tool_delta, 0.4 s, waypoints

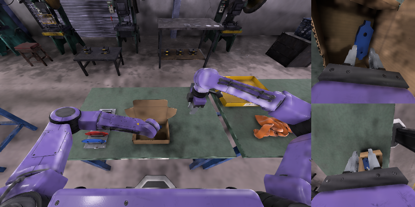R 202 464 347, 0 100 0, 2 0 -100, 31. L -28 642 328, -1 88 47, -1 -47 88, 38. Base. Head 0 50. Camera 705, 0 77 64, 100 0 0

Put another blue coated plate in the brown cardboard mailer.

R499500499500500500500 L548519445511500499497 B500500500 E501500
